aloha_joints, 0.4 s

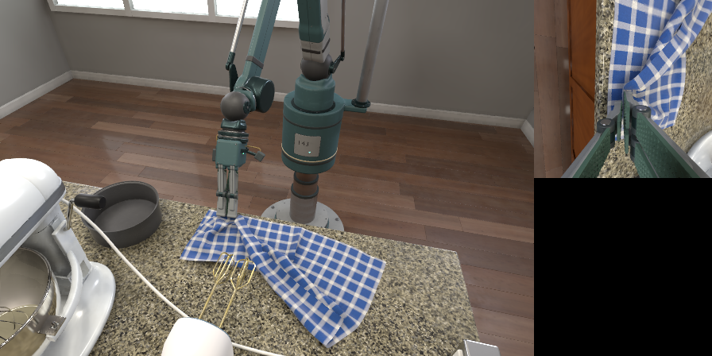R joints 15 24 146 10 62 70, 808 -157 30, 50 3 -87, 87 5 50, 2. Torso joints 169. Camera 1460 119 723, -75 -18 -63, -24 97 0
[0.258, 0.416, 2.540, 0.176, 1.077, 1.213, 0.01, 0.169]

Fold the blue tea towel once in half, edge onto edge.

[0.236, 0.411, 2.544, 0.162, 1.072, 1.239, 0.19, 0.169]
